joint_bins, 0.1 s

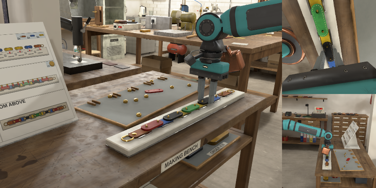R joints 15 3 101 0 76 95, 662 -161 38, 0 -1 -100, 94 -33 0, 27. Camera 512 704 333, 38 -87 -32, -91 -41 2

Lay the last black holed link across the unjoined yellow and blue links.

128 128 128 128 128 128 93
